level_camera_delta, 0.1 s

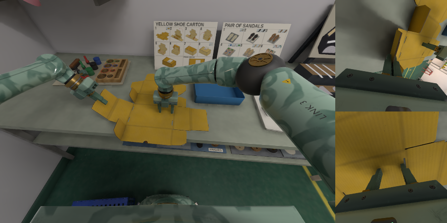R -8 479 381, 0 100 0, 100 0 -10, 52. L -309 411 379, 52 85 -4, 85 -52 -8, 2. Base. Head 0 52. Camera 494, 0 79 62, 100 0 0

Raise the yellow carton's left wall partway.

R501509500499500500501 L535469497501501517498 B500500500 E501500
